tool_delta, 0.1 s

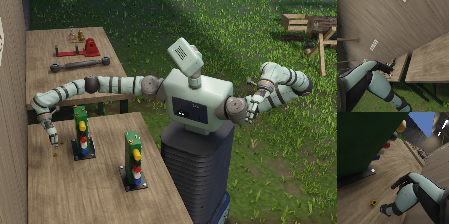R -493 1081 1507, -2 100 1, 53 2 -85, 31, tips 12 10 104, 13 69 105, 5 37 62. L 344 757 1262, -15 94 -30, 43 33 84, 81, tips 13 11 103, 20 -88 105, 5 -90 105. Base. Camera 1157, 2 51 86, 100 -4 0

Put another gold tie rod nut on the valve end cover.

R502494524499501495499t500500500i500500500m500500500 L500500500t500500500i500498499m500500500 B500500500
